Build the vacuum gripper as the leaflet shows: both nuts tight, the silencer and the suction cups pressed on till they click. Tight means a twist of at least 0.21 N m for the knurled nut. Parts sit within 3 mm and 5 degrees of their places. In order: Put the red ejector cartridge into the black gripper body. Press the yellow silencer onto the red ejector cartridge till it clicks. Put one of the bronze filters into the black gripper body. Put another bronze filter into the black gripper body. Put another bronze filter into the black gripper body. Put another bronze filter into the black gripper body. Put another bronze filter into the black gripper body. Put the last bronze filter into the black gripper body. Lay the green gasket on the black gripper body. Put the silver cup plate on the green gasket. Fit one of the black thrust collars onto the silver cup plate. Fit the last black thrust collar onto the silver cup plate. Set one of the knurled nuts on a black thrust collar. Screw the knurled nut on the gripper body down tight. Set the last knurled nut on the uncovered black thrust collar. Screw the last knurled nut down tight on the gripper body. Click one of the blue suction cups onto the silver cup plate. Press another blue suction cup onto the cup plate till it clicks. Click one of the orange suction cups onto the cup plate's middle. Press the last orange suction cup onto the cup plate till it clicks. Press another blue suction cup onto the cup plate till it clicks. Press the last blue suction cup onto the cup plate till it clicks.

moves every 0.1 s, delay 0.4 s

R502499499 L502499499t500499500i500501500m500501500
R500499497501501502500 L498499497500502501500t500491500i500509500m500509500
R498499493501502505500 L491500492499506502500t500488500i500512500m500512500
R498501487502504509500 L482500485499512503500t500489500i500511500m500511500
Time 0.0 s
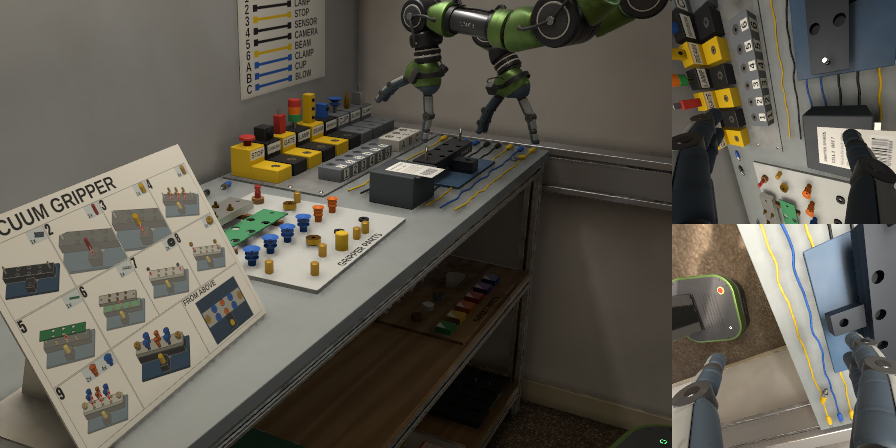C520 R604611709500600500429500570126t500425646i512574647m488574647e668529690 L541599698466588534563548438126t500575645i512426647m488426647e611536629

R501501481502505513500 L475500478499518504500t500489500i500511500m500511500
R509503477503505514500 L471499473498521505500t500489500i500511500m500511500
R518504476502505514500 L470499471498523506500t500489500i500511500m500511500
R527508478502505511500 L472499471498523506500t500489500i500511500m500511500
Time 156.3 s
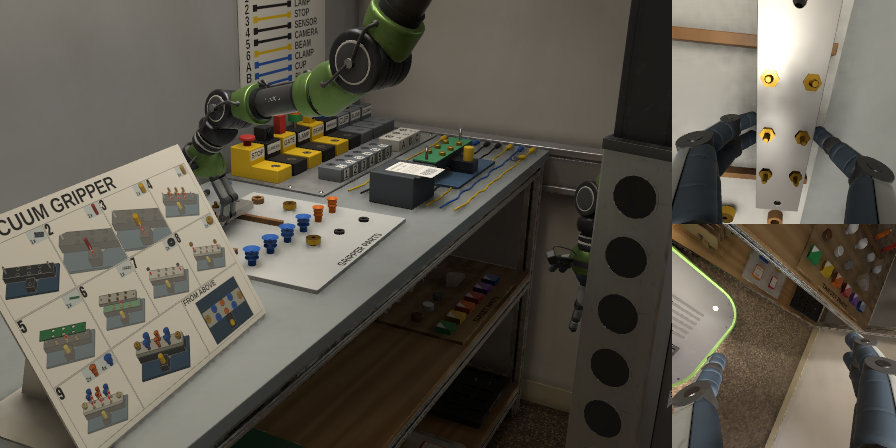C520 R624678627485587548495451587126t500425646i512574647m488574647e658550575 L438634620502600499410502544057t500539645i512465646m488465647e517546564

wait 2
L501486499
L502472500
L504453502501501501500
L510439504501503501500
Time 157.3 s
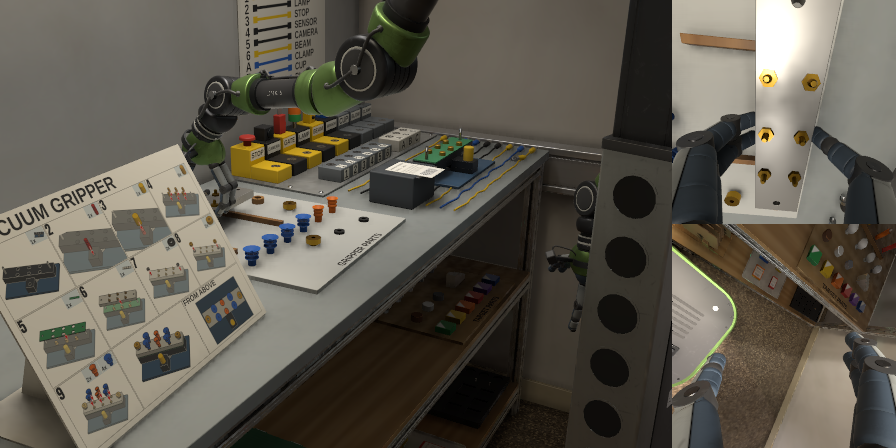C520 R624678627485587548495451587126t500425646i512574647m488574647e658550575 L439625621502600499410502544053t500536645i512465646m488465647e520548562

L566490520501503500500
L566495520501503500500
L556497517
L543498512500501500500
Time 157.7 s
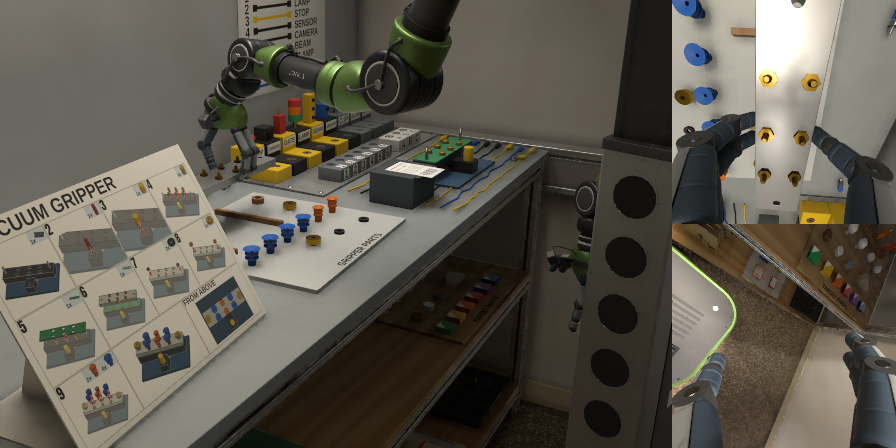C520 R624678627485587548495451587126t500425646i512574647m488574647e658550575 L452610625500600500412501548053t500536645i512465646m488465647e529553558

L525498507
hold
hold
hold
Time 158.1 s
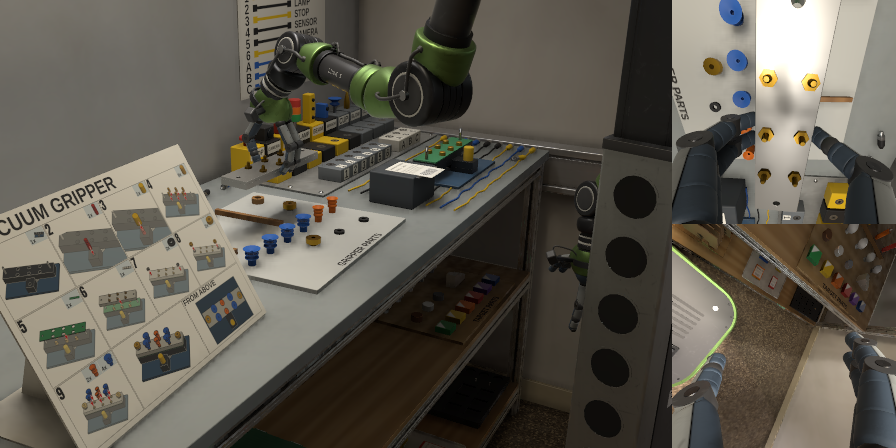C520 R625678627485587548495451587126t500425646i512574647m488574647e658550575 L472609631500600500414500551053t500536645i512465646m488465647e540557555

B500499500
B501495500
B503488500
B506478500
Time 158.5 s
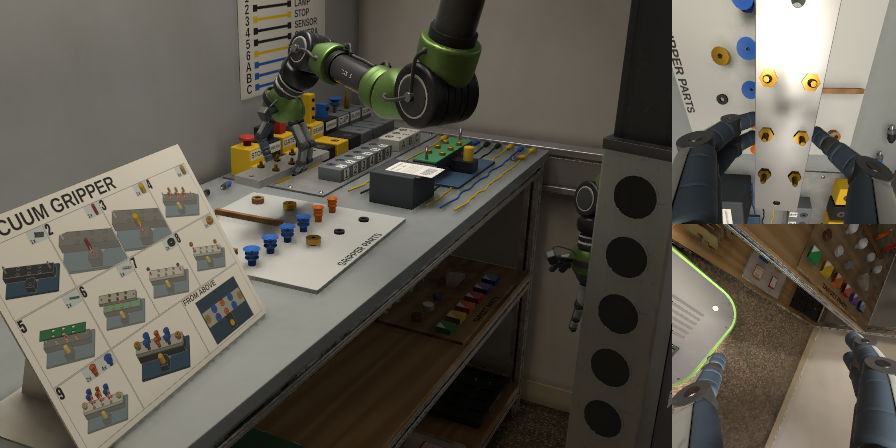C520 R624678627485587548495451587126t500425646i512574647m488574647e658550575 L476609633500600500414500551053t500536645i512465646m488465647e542557554

B508469500
B510461500
B511454500
B513447501
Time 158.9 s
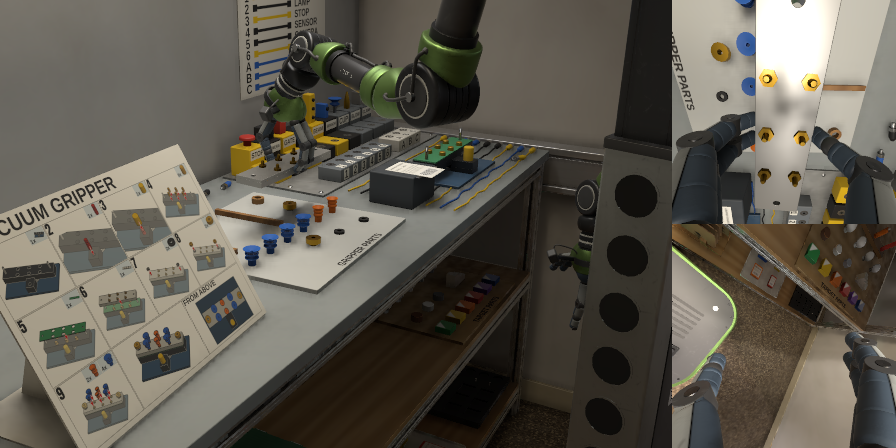C520 R626678629485587548495451587126t500425646i512574647m488574647e659550577 L477609635500600501414500551053t500536645i512465646m488465647e543557556

B515441501
B516438500
B516435500
B517433500
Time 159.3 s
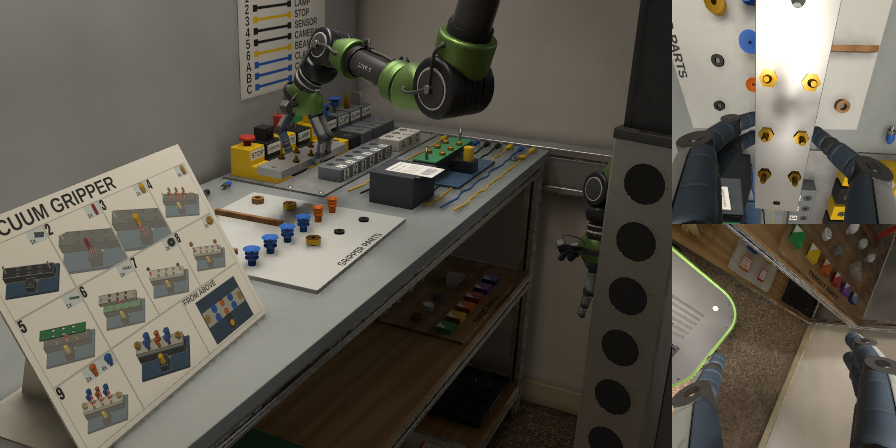C520 R635678645485587548495451587126t500425646i512574647m488574647e667550591 L487609651500600500414500551053t500536645i512465646m488465647e551557570

B517433501
B516434501
B516436500
B515439500
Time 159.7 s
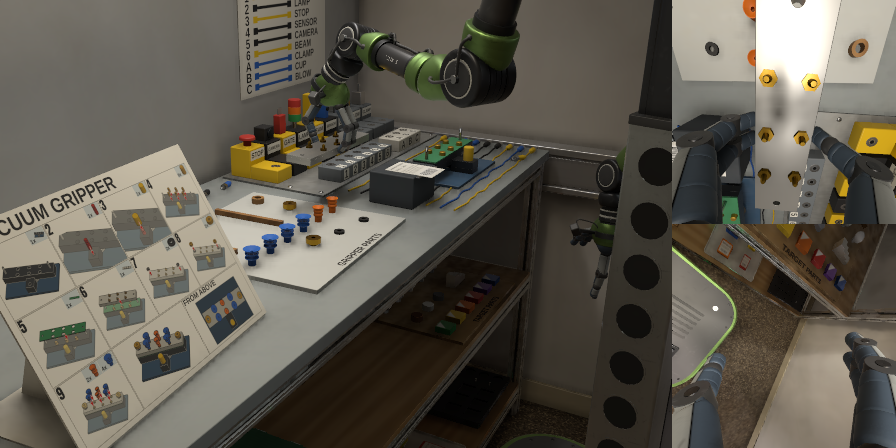C520 R649678669485587548495451587126t500425646i512574647m488574647e680550614 L500609675500600500414500551053t500536645i512465646m488465647e565557593

B514444500
L500498498 B512450501
B511457500
B509465500
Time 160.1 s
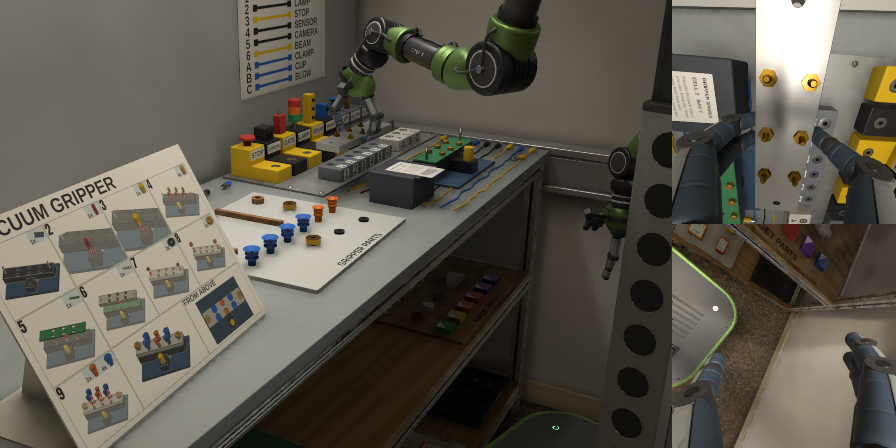C520 R663678694485587547495451587126t500425646i512574647m488574647e695550639 L515609700500600500414500550053t500536645i512465646m488465647e579557618

B507473500
B504482501
B502491500
hold
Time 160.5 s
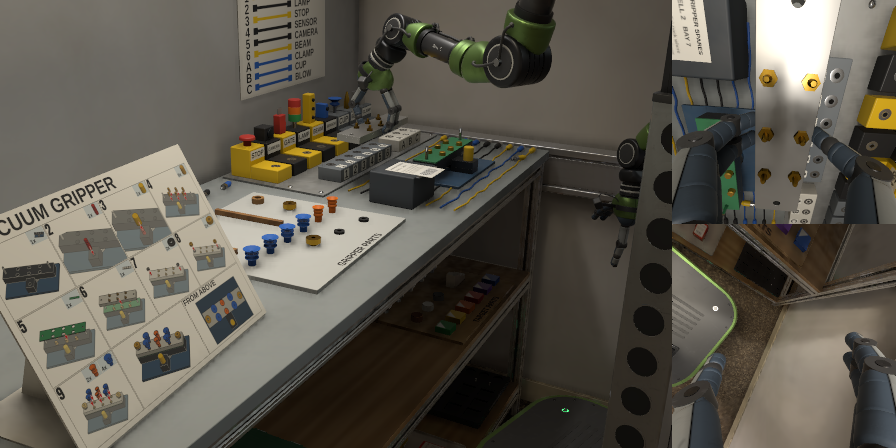C520 R673678713485587547495452587126t500425646i512574647m488574647e706550659 L525609718500600500414500550053t500536645i512465646m488465647e590557637

hold
hold
hold
hold
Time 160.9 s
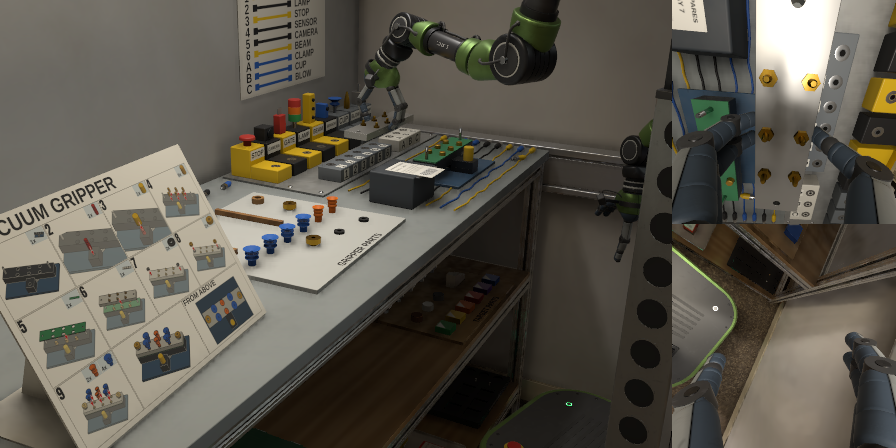C520 R677678719485587547495452587126t500425646i512574647m488574647e710550666 L529609724500600500414500550053t500536645i512465646m488465647e595558645

hold
hold
hold
hold
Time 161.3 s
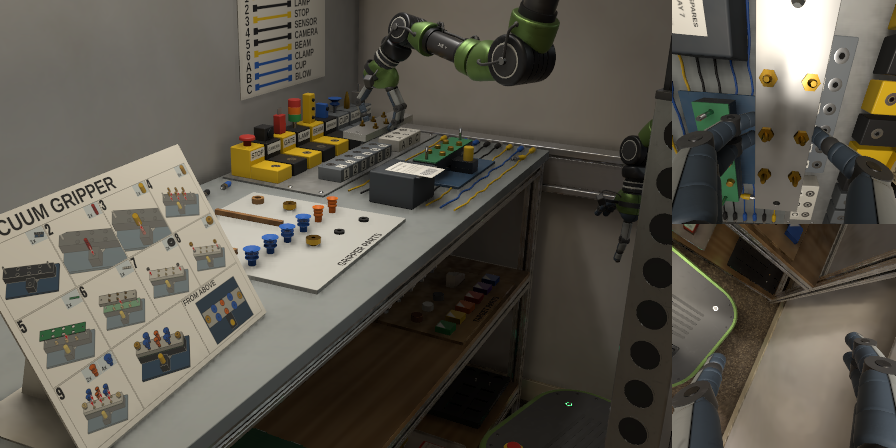C520 R676678718485587548495451587126t500425646i512574647m488574647e710550666 L528609723500600500414500550053t500536645i512465646m488465647e594557645

L511497505
L523497513
L541497520
L554498522
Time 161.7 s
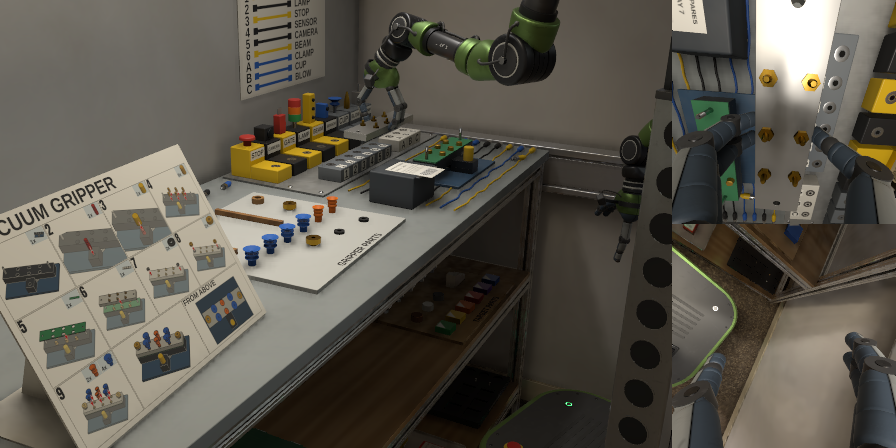C520 R676678718485587547495451587126t500425646i512574647m488574647e710550666 L528609724500600500414500550053t500536645i512465646m488465647e594557645

L564498517499499499500
L568498510
L569498500
L568498493500499499500
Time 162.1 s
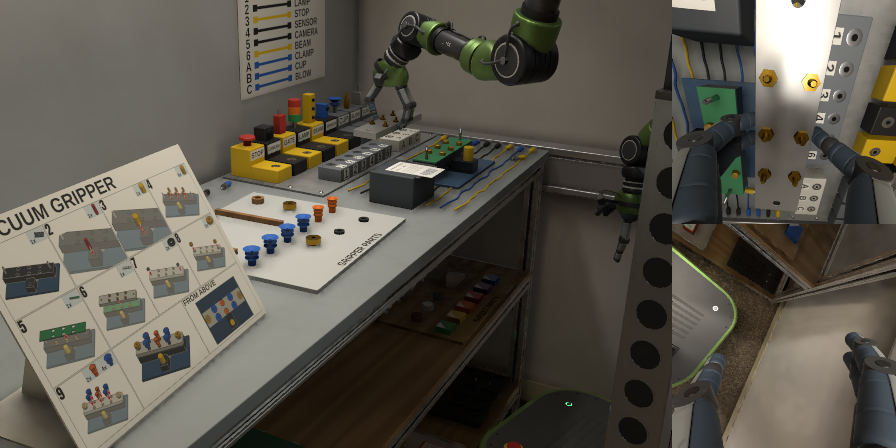C520 R676678718485587547495451587126t500425646i512574647m488574647e710550666 L536609728500600500414500550053t500536645i512465646m488465647e596558645

L568502488
L564506487499499498500
L550513490
L533516493
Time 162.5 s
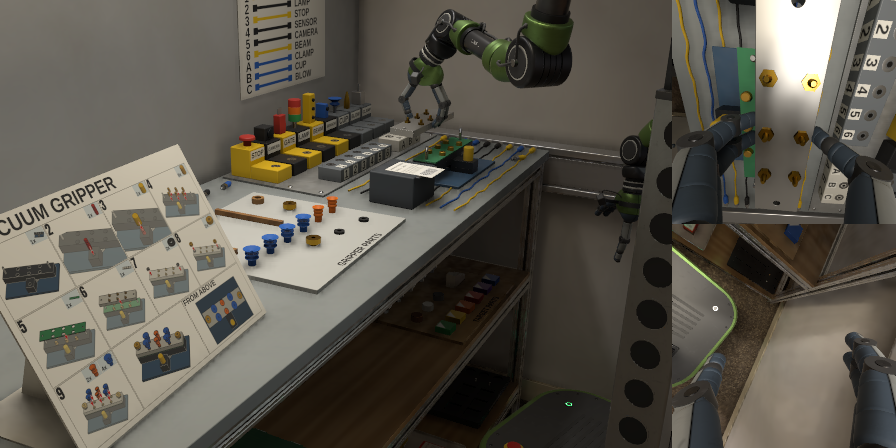C520 R676678718485587547495451587126t500425646i512574647m488574647e710550666 L556609732500600499413501550053t500536645i512465646m488465647e602559643

L517513496
L507507498
hold
hold
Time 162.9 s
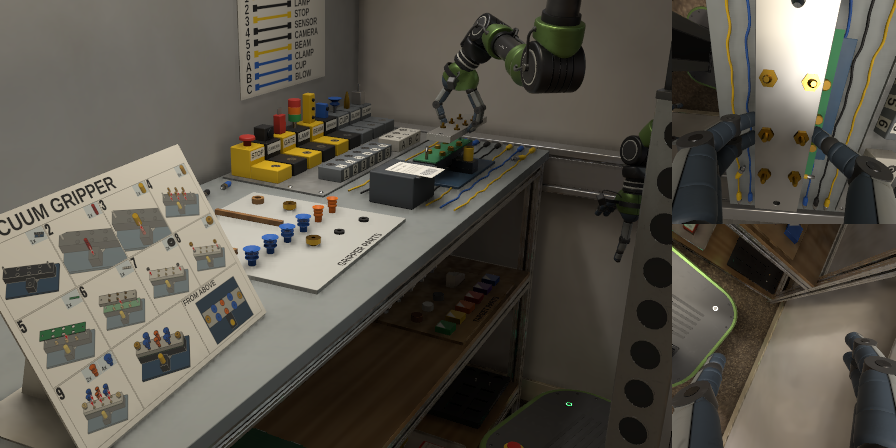C520 R677678718485587548495451587126t500425646i512574647m488574647e710550666 L578612728501600499413502549053t500536645i512465646m488465647e607560636

hold
hold
hold
hold
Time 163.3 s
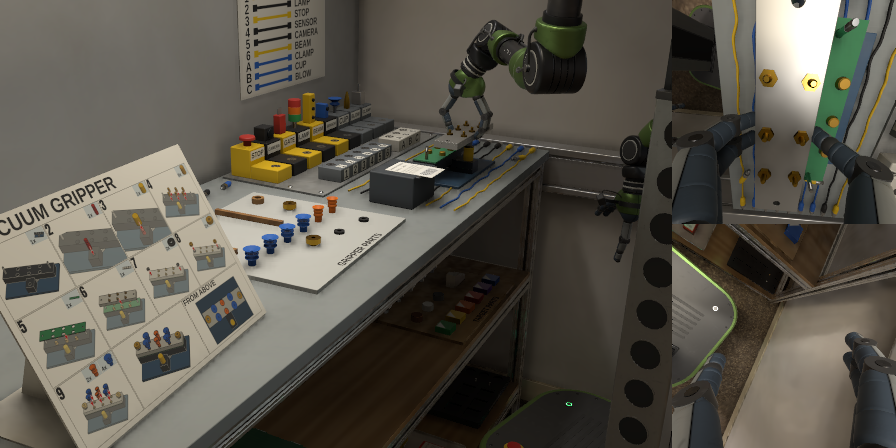C520 R676678718485587547495451587126t500425646i512574647m488574647e710550666 L581615728502600498413503549053t500536645i512465646m488465647e608560635

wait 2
L496497502
L492497505
L485497509
L481497511
L478497513
L478498513
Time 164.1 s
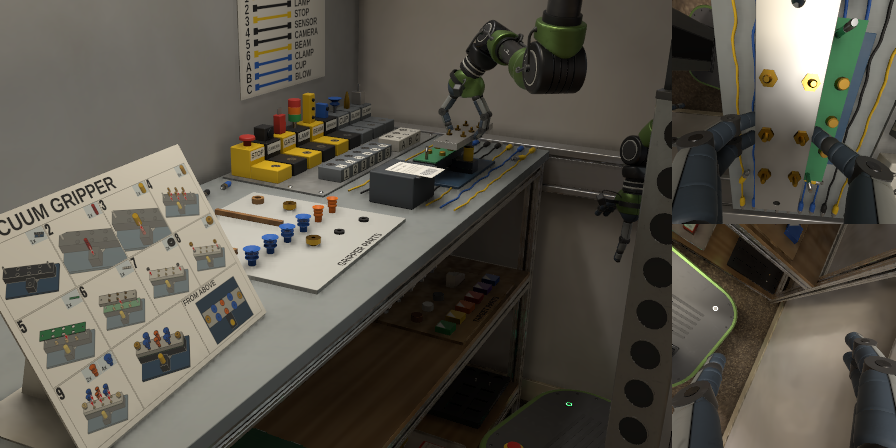C520 R676678718485587547495451587126t500425646i512574647m488574647e710550666 L581615728502600498413503549053t500536645i512465646m488465647e608560635

L482498511
L487500507
hold
hold
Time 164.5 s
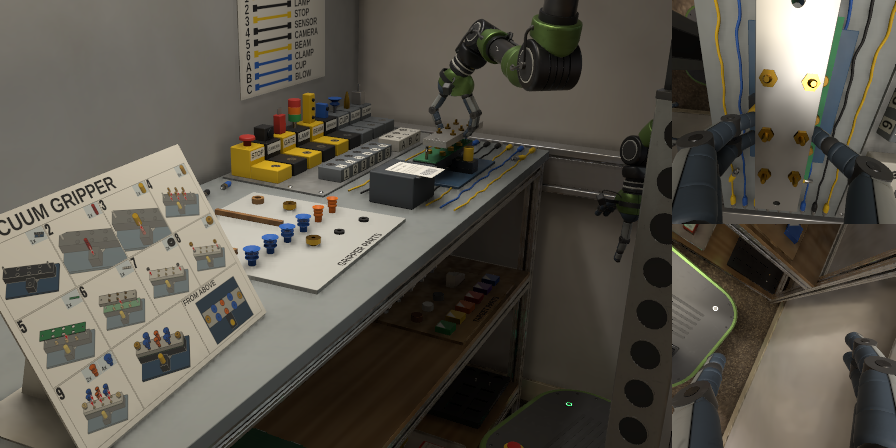C520 R676678718485587547495451587126t500425646i512574647m488574647e710550666 L574615732502600498413503549053t500536645i512465646m488465647e607560639

L500498500
hold
hold
hold
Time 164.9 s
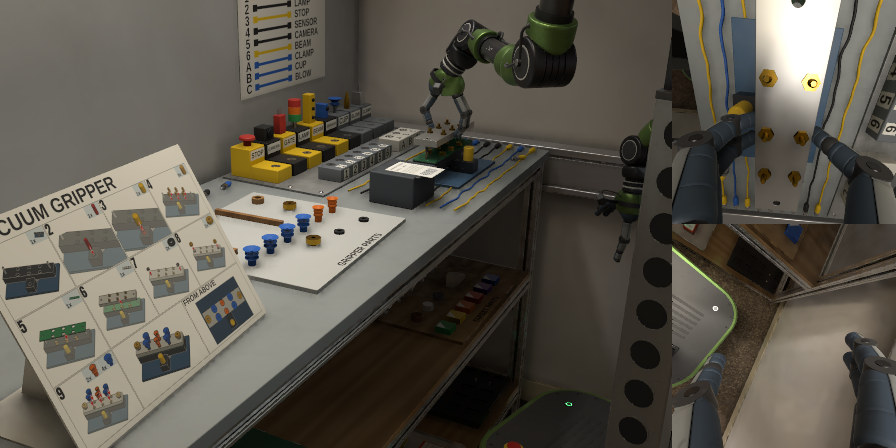C520 R676678718485587547495451587126t500425646i512574647m488574647e710550666 L570616735502600498413503549053t500536645i512465646m488465647e605559643

L500499499
L501501499
L501503499
L501504499
L500505499
L500504499
L500504499t500465489i500529491m500530491
